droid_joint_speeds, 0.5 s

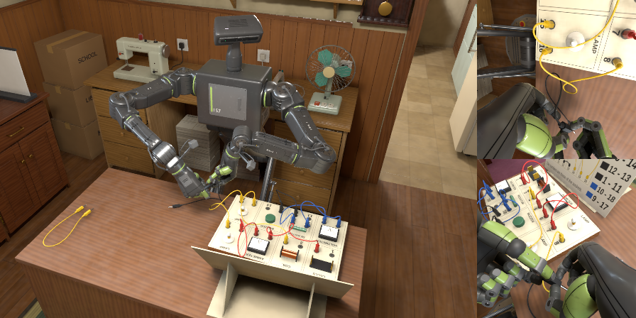R joints 92 25 -103 89 119 -50 25, 424 35 903, -63 24 -74, 66 66 -35, 1, tips 18 35 106, 19 57 107, 6 45 63, -10 43 56, -22 42 51. L joints 65 41 -63 122 83 -85 -147, 412 53 929, 48 -68 -55, 57 -24 79, 12, tips 15 -27 124, 16 -66 125, 6 -43 74, -10 -40 66, -21 -39 59. Torso joints 378. Base. Camera 1437 487 1827, -78 -25 -58, -32 95 1

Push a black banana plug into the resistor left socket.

[0.00, 0.00, 0.00, 0.00, 0.00, 0.00, 0.00, 1.00, 0.000, 0.000, 0.000, 0.000, 0.000, 0.000, 0.000, 0.000, 0.000, 0.000, 0.000, 0.000, 0.000, 0.000, 0.000, -0.01, -0.03, -0.02, -0.04, -0.02, 0.01, -0.02, 0.92, -0.001, -0.007, 0.000, 0.001, 0.013, 0.000, 0.000, 0.000, 0.000, 0.000, 0.000, 0.000, 0.000, 0.000, 0.000, 0.000, 0.000, 0.000, 0.000]
